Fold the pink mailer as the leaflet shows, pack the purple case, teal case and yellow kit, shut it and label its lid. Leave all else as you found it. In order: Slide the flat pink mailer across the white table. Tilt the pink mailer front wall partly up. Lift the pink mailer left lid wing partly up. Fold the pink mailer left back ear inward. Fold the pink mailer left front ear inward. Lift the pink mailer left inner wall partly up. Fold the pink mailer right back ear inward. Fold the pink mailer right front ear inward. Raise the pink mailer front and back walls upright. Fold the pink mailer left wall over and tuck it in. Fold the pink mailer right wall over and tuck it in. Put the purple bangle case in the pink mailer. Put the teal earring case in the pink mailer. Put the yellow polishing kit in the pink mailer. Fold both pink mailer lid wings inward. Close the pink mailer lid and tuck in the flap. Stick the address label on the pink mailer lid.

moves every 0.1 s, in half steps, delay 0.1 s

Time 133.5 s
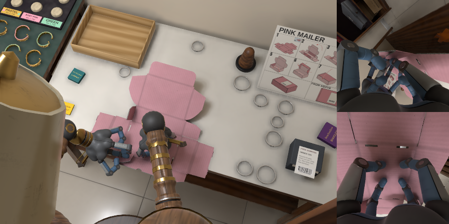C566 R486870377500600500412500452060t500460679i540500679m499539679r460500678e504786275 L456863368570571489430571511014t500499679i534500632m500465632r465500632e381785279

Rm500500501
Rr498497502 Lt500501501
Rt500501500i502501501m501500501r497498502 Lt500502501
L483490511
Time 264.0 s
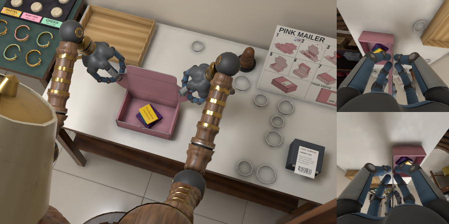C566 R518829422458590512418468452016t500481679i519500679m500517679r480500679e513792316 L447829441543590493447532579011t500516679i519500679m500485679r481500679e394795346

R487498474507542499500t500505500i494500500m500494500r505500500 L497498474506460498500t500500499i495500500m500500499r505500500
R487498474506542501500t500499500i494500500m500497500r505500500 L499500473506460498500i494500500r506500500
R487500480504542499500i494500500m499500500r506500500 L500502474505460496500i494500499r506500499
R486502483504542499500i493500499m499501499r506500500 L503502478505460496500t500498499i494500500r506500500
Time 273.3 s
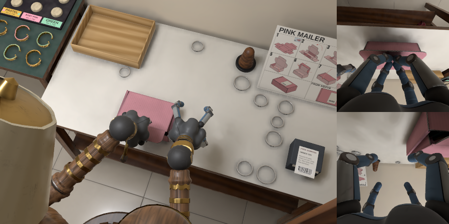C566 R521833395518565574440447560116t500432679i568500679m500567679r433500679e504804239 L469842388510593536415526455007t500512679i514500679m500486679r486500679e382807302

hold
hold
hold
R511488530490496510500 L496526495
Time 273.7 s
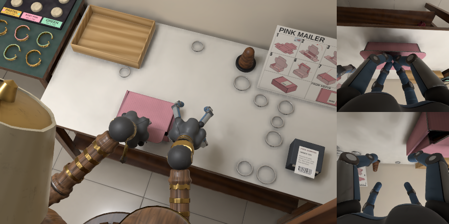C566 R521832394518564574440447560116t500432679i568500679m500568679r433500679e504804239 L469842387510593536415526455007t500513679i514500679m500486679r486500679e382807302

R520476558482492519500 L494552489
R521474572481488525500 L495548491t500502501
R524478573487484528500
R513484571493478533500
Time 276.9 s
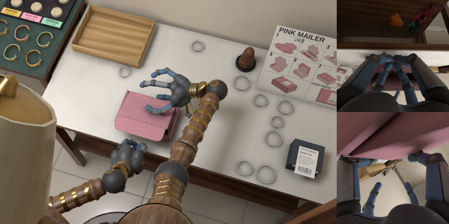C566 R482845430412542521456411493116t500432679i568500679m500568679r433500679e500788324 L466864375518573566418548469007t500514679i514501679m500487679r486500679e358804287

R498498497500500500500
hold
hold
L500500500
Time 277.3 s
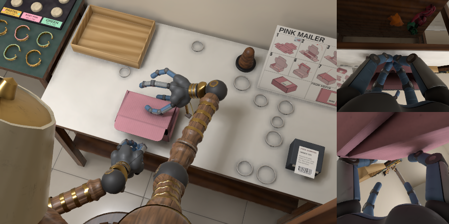C566 R481845430412542521456411493116t500432679i568500679m500568679r433500679e500788324 L466864375518573566418548469007t500514679i514501679m500487679r486500679e358804287

hold
hold
R504500505484502502500 L497468500487502505500
R507500512469504506500 L497438502472502509500
R508500517465504507500 L500426503465504510500
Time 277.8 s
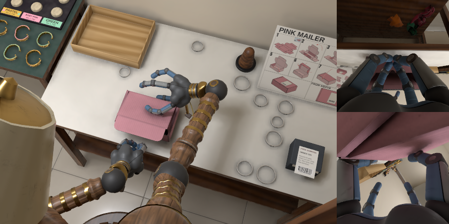C566 R482845432411542518458409504116t500432679i568500679m500568679r433500679e503785329 L465858375516580558416542465008t500514679i514501679m500487679r486500679e360805288

R508502514468504505500 L501432504467504510500
R505498506481502502500 L505454516479504506500
L511482530494502502500
R498498497499500498500 L510504535512500499500
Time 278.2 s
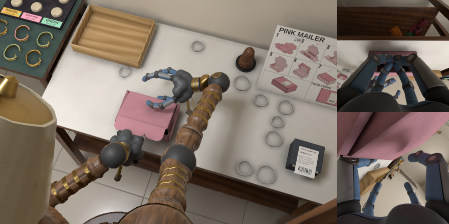C566 R483846434410541513461410519116t500432679i568500679m500568679r433500679e506779335 L466849378514588544414533462007t500514679i514501679m501487679r487501679e369806293

L510514535525498493500
L509520534531498491500i500499500m498497501
Rt500502500 L509520534533500490500r498497501
L510514535531502488500m497496501
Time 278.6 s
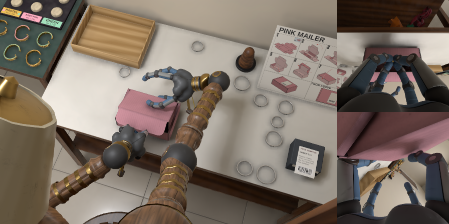C566 R483846434410542513460410518117t500431679i567501679m500568679r433500679e506779336 L468852386518576562416545469006t500514679i514501679m501488678r487501679e365806291

L512506534525502490500
L512494534
Rt500502500i504495501 L511482530497500500500m497495502
Rt500502500i505494501 L505476509484500505500r498497501
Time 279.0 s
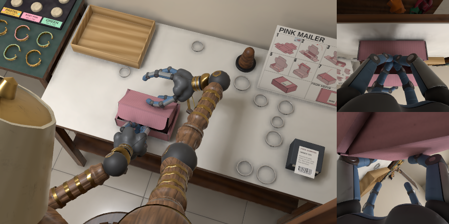C566 R484845434410542512461410520116t500432679i564506678m500568679r433500679e507778337 L470852392521569570418551475005t500514679i514501679m501489677r487501679e366806291

R494506492t500501500i507493501 L498474484473500508500m496494503
Rt500499500 L490468462473500508500m496493503r497496501
Rt500499500i508492501 L487460451475500507500
Ri508491501 L486454450484500505500m497494503
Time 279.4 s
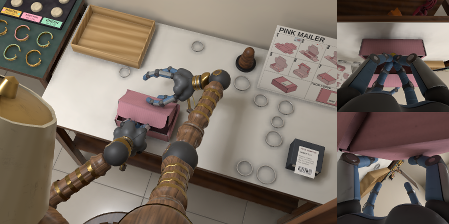C566 R483845434410542511461410521115t500433679i566505679m500568679r433500679e507778337 L468846386517582555415541466008t500514679i514500679m499486679r485499679e368806292

Ri507490500 L490450457492500503500m498495503
Ri506490500 L498454484m499497502r501501500
L505464513m501501500r502502500
Ri502495499 L508486524502500499500m502503498r502502499
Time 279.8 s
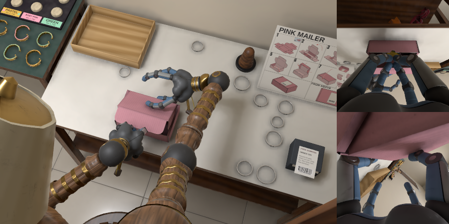C566 R483845434410542512461410520115t500432679i569499679m500568679r433500679e506779336 L467837382516584553415539465009t500514679i514500679m500485680r486500679e370806293

L507510525508500497500m500501499r500501500
L504528522512500496500r499499500
L504534518516500495500m497498501e482500499
Ri506493501 L505536519519500495500m496497502
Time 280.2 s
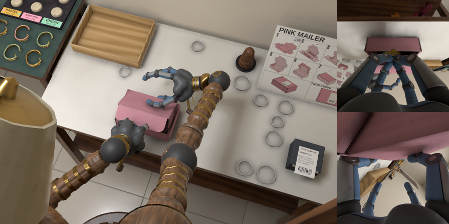C566 R484845434410542512461410520116t500432679i566501678m500568679r433500679e507779336 L469841386518580557415542467006t500514679i515501679m502488678r488502678e368806293

Ri507492501 L507532525519500495500r497497502
L509526531519500492500m495496502
L509522531518500494500r496496502
Ri508491501 L506510521512500496500m495495502
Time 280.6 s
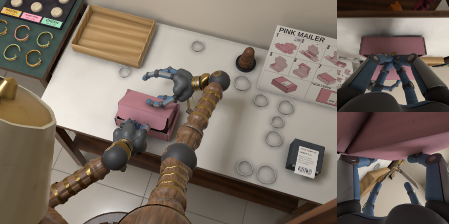C566 R483845434410542512461410520116t500432679i566501678m500568679r433500679e507779336 L470849392521570568417550474006t500514679i515501679m502488678r488501678e366806292

Ri508491501
Ri508491501 Lm495495503r496496502
Lm495494503
Ri507490501 Lr495496502
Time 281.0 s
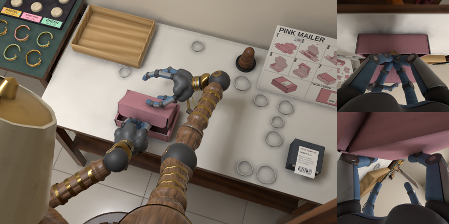C566 R483845434410542512461410521116t500432679i568501679m500568679r433500679e507779336 L471849393521569570418551475007t500514679i515500679m501488678r487501679e365806292

R495504494506500498500 L500496503500500500500
R496504488512502496500 L499498506490502503500
R495504481519504495500i506489500 L498502507481504505500m495494502
R494504477523504494500 L497504505479502506500
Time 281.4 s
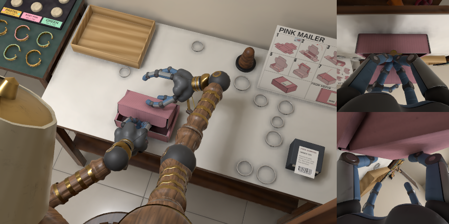C566 R484844433411542516460410516116t500432679i567502679m500568679r433500679e504783332 L471851394521574564416547473008t500514679i514500679m500487679r487500679e368806293

R493504478523502494500 L497502502484500505500
R494506479523500494500i508487500e477526464 L499500498
R494508482523500494500 L500496497502500499500
R493508485518498496500i509485499 L500492497506500498500
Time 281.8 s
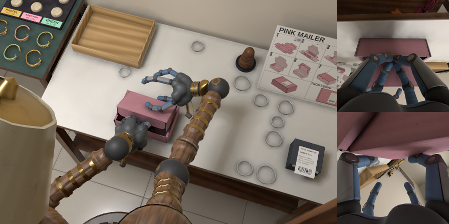C566 R483843431412543523457410505116t500432679i566504679m500568679r433500679e499789324 L470853393519579558415543470007t500514679i513499678m500487678r487500679e370806295

Ri510484499 Lm496494503
R495512491509500498500i511483499
Ri512482499
Ri512481499
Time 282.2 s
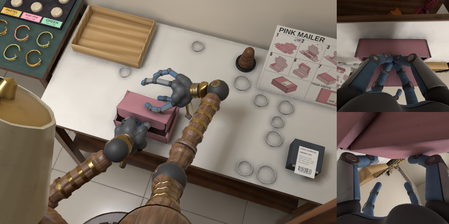C566 R483843430412543523457410504116t500432679i565505679m500568679r433500679e499789323 L470853393519579559415543470007t500514679i513500678m500487678r487500679e369806294

Ri512480498 L501490502502500499500i502501501
R494512489i513480498 L498488504491502502500
R495512487510502497500i513479498 L497486505482504506500
R496512485i513479498 L498484504478504507500i503500501
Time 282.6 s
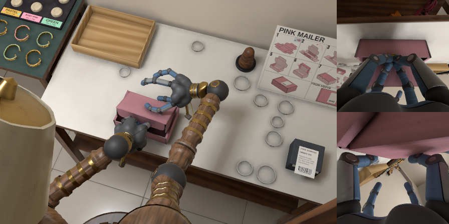C566 R483843430413543524457410505116t500432679i566503679m500568679r433500679e499790322 L469853393518585550413537468007t500514679i513500679m500487679r486500679e372807296

R496514485510502500500i513479498 L498482504478500507500m495493503r495497501
Ri514480498 L501482504487498505500i501500500m495494503
Li499500500
Ri515485500
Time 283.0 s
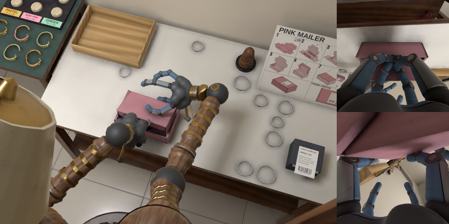C566 R483844429413542525458409504116t500432679i566497678m500568679r433500679e498791321 L469851392515589543412532465008t500514679i515500679m500486680r486500678e377807299

Ri515486500 Lr496497502
R495510491508500497500 L501494504502500499500r496497503
R496510485513500495500i516487501 L502498503513502495500
R497510480519500492500i516488501 L502500499525502490500
R496512478522500493500 L501500494529500488500m494495502
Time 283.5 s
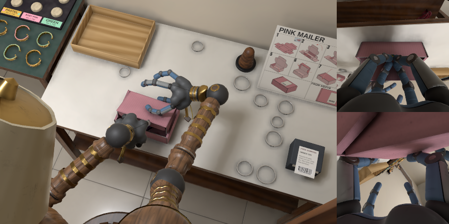C566 R483844428414542528456410499116t500432679i565498679m500568679r433500679e497793317 L469852392518584551413537469008t500514679i514500679m500486680r486500679e372807296

R494510479523500494500i518488500 L499500493530500487500m494495501
R495512481523500494500i519488500 L499502493531500488500
R495512481521498494500i520489500 L499502493527500489500
R496510485515498496500i520490499 L502500496517500492500
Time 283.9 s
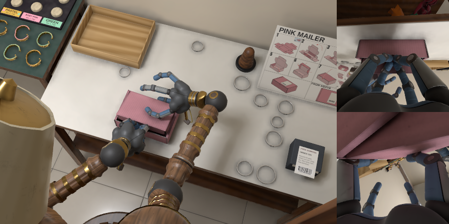C566 R482844426415541534453412488116t500432679i565497679m500568679r433500679e496797310 L468853391523572565416548477007t500514679i514500679m499487678r487500679e362805290

Ri521490499 L502496499
Ri521491499 Lr495496502
Ri521492499 Lm496493503
Ri521492499
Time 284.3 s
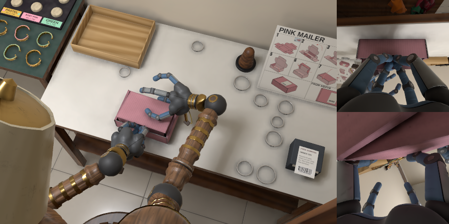C566 R482844426415540535453413485116t500432679i566497679m500568679r433500679e496797309 L468853390525568568417551479007t500514679i514500679m499487678r487501679e361805289

R497508490505498496500i522493499 L501494502m496493504
R496510485512498493500 L497492490m497492504
R495512481519498492500i522493499 L493488478
R494510479525500493500i519494499 L489484470r495496501
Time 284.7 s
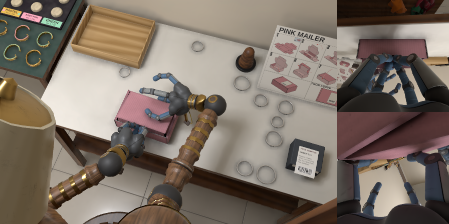C566 R482845424416540537451416479116t500432679i578495679m500568679r433500679e495798306 L467852388525568569417552479012t500514679i514500679m497482681r483497680e359805288

R495504484528500493500i509496499 L488484466m502502499r501501499
R495506484528500493500i504497499 L488482466m503505498r503503499
R495510484525500493500i503496500 L489484470m503506498r504503499
R495510491518500494500i502494500 L495488484r503502499
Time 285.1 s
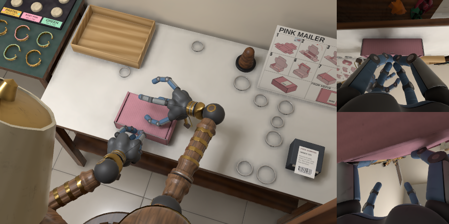C566 R482845421418536544447423464116t500432679i575502678m500568679r433500679e495801298 L465848381525568569417552480010t500514679i514500679m499484680r485499680e355803285

Ri503492501 Lm501502499
Ri503490501
Ri502489501
R496500501t500503500i501492500m500497500r503500500 Lt500503500i502500500m500497500r498500500
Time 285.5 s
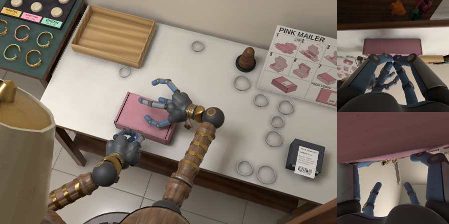C566 R482846421418536544447424463116t500432679i573504679m500568679r433500679e495801298 L465848381525568569417552479008t500514679i514500679m500486679r486500679e355803285

R507466502t500508500i493495500m500492500r508500500 Lt500508500i508500500m500492500r492500500
R522432498507504499500t500512500i488496500m500488500r512500500 Lt500513500i513500500m500487500r487500500
R537428476506512508500t500512500i488501500m500488500r512500500 Lt500510500i511500500r489500500
R547446450506522518500t500512500i488501500m500488500r512500500
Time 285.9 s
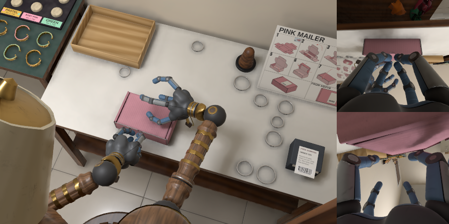C566 R486835420419534549446424464095t500443679i563499679m500558679r442500679e496803293 L465848381525568569417552479029t500525679i524500679m500476679r476500679e354803285

R556462436507530525500t500512500i488501500m500488500r512500500
R565476431507532528500t500512500i488501500m500488500r512500500
R570484430507534528500t500512500i488500500m500488500r512500500
R571486435508534529500t500507500i488500500m500488500r512500500
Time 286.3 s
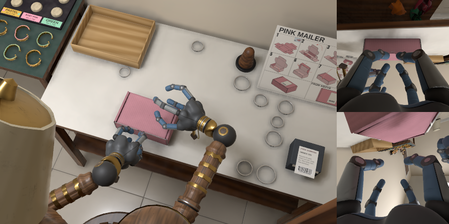C566 R500828407429518568453416473066t500458679i550500679m500544679r456500679e499807269 L465848381525568569417552479033t500526679i526500679m500473679r474500679e354803285

R572486436506534531500t500505500i487500500m500495500r505500500
R573488438505534532500t500501500i492500500
R573488440506534533500t500509497i491500496m500490496r510500496e508490413
R576490445506534533500t500502500i498500500m500497500r503500500
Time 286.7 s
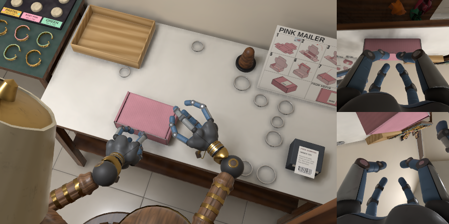C566 R517825394446501584467408480054t500463678i538500679m500537678r463500679e502806248 L465848381525568569417552479033t500526679i527500679m500473679r474500679e354803285

R580494453502534534500t500503499i494500498m500494498r506500498
R582498461498532537500t500507497i485500495m500488495r512500495
R582502471497530538500t500499501i501500501m500501501r499500501
R586504476495530539500i503500502m500505502r495500502
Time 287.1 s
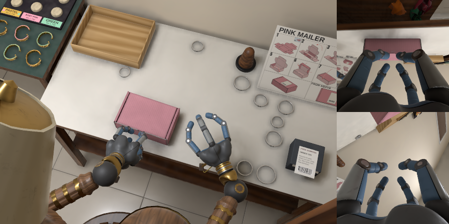C566 R536824386468491594489401487037t500470676i528500675m500527675r473500675e499804238 L465848381525568569417552479033t500526679i527500679m500473679r474500679e355803285

R585504479494532538500t500494503e491496479
R585504479493532536500e493494478
R585504479493534536500t500499500e491494479
R586504476493534536500
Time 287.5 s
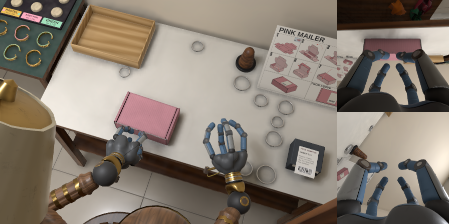C566 R556825382495491599515402491051t500465679i535500679m500535678r465500678e498803234 L465848381525568569417552479033t500526679i527500679m500473679r474500679e355803285

R582508471493536536500
R580512463492538535500
R576518451489538531500e492488461
R571522442489538531500e497486454
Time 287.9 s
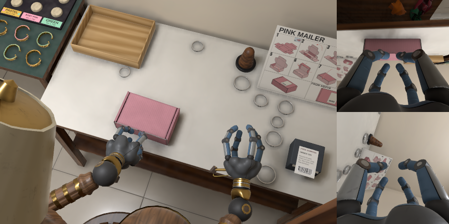C566 R575829374523499597538408491051t500465679i535500679m500535678r465500678e495801228 L465848381525568569417552479033t500526679i527500679m500473679r474500679e355803285

R568528431489540531500e497484454
R566530428489542529500e500482454
R564528427493544526500e505482458
R563528425495544527500e512484463
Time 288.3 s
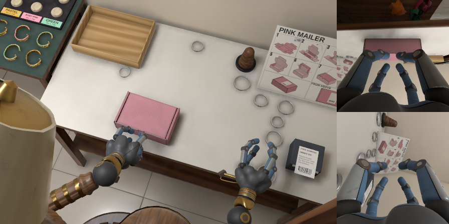C566 R591836359550514586554418482051t500465679i535500679m500535678r465500678e496798218 L465848381525568569417552479033t500526679i527500679m500473679r474500679e355803285

R561528422495546527500e509486470
R566526418498548527500e505490481
R558532422500546526500
R549536433500542520500
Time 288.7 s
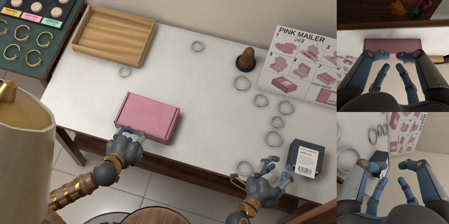C566 R604842343568526568561428466051t500465679i535500679m500535678r465500678e497796214 L465848381525568569417552479033t500526679i527500679m500473679r474500679e355803285

R528522461501526512500
R506506488
hold
hold
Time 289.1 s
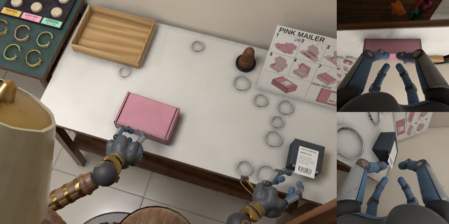C566 R610847336576531557560433456051t500465679i535500679m500535678r465500678e495797216 L465848381525568569417552479033t500526679i527500679m500473679r474500679e355803285

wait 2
L496498498
R499496498
hold
R497496500
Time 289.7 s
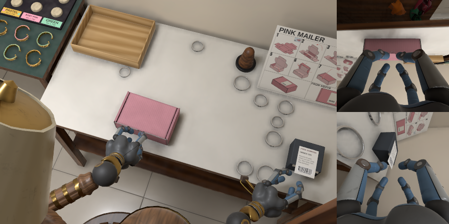C566 R610846336576531557560433456051t500465679i535500679m500535678r465500678e495797216 L465848381525568569417552479033t500526679i527500679m500473679r474500679e354803285

hold
R497498500
R507506505t500505500i496500500m500496500r504500500
R524522517
R534532527t500505500i496500500r504500500
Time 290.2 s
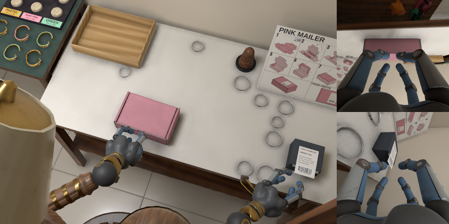C566 R611848337576531557560433456048t500467679i534500679m500534679r466500679e496798220 L465848380525568569417552479033t500526679i527500679m500473679r474500679e354803285

R536532530t500505500i495500500m500496500r504500500
R534524527t500505500m500496500r504500500
R528512523t500505500i495500500m500496500r504500500
R525504519t500505500i495500500m500496500r505500500
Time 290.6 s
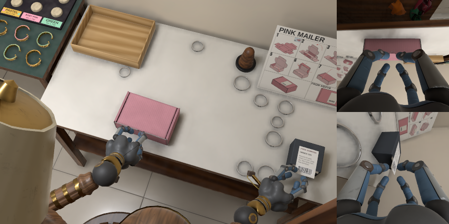C566 R620854343576531557560433456037t500473679i529500679m500530679r471500679e500802230 L465848381525568569417552479033t500526679i527500679m500473679r474500679e354803285

R524500517t500505500i495500500m500496500r505500500 L498498497
R517498515t500505500i495500500m500496500r505500500
Rt500505500i495500500m500496500r505500500
R499498498t500505500i495500500m500495500r505500500
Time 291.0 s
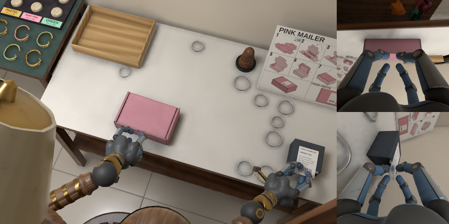C566 R624855347576531557560433456027t500479679i523500679m500525679r476500679e503802234 L465848380525568569417552479033t500526679i527500679m500473679r474500679e354803285

Rt500505500i495500500m500495500r505500500
Rt500505500i495500500m500495500r505500500
Rt500505500i494500500m500495500r505500500
Rt500505500i494500500m500495500r505500500
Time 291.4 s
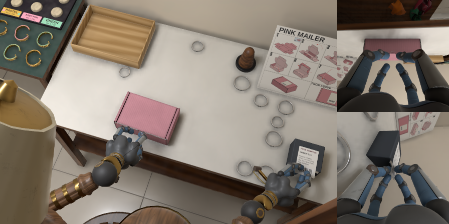C566 R624855347576531557560433456015t500485679i518500679m500520679r481500679e503802233 L465848380525568569417552479033t500526679i527500679m500473679r474500679e354803285

Rt500506500i494500500m500495500r506500500
Rt500506500i494500500m500495500r506500500
Rt500501499i499500499m500495499r506500499
R495494497m500494500r507500499
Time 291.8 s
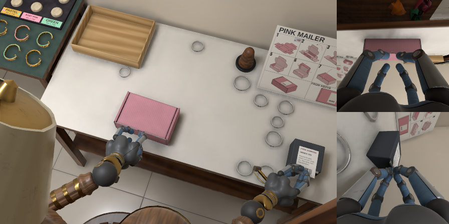C566 R624855347576531557560433456005t500489680i513501681m500515679r487500680e503802233 L465848380525568569417552479033t500526679i527500679m500473679r474500679e354803285

R489486489m500499500r507500499
R479478483t500507497i492499496m500496497r506500496e491492472
R472468477t500511496i487500495m499492494r511500493
R472462477t500512495i486500494m499489493r512499492
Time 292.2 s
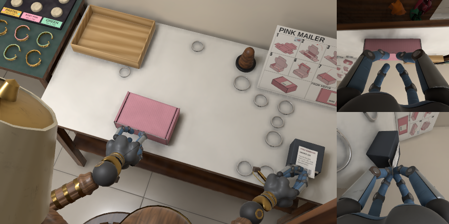C566 R621852345576531557560433456005t500489680i513501679m501513679r488501680e502801227 L465848381525568569417552479033t500526679i527500679m500473679r474500679e354803285

R473460478t500510496i489499495m499491495r511499494
R474456480t500510495i488498494m500490495r512498493
R473446478t500508495i489498494m500491495r511498493
R473438475t500509495i488498493m500489494r512498493
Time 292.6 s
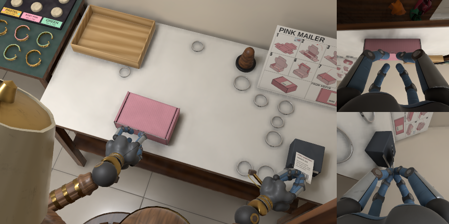C566 R615841339576531557560433456003t500491680i511502680m500513679r488502680e503796216 L465848380525568569417552479033t500526679i527500679m500473679r474500679e354803285

R473434475t500508495i489498494m500491495r510498494e500476452
R476448483t500509495i488498493m500490494r511499493
R488474491t500510495i487498493m500489494r513499493
Rt500510494i486498492r513499492
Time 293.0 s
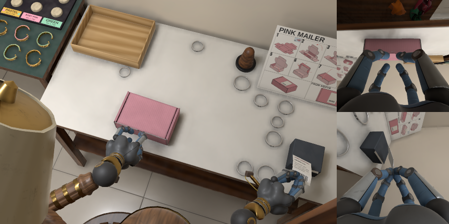C566 R611831335576531557560433457002t500491680i511501679m500513678r488501679e503792208 L465848380525568569417552479033t500526679i527500679m500473679r474500679e354803285

hold
hold
Rm501489494
B500501500
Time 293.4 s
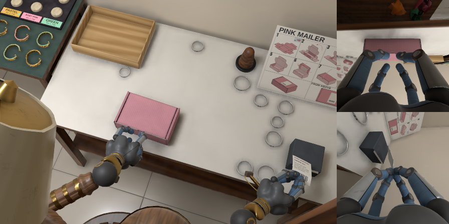C566 R611831336576531557560433456002t500491679i511501679m500513679r489502679e503792208 L465848380525568569417552479033t500526679i527500679m500473679r474500679e354803285

B500508500
B500521500
B500535500
B500547500
